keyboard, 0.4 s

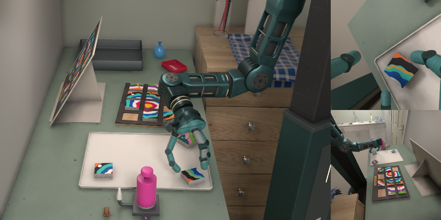R 120 788 1084, 23 84 -49, -35 54 76, 86, tips 0 -52 153, 44 26 152, -45 26 153. Base. Camera 850, 2 50 87, 100 -5 0

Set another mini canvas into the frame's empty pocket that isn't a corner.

> f9 x21 thumb 0 13 0 index -10 -6 0 middle 10 -6 0
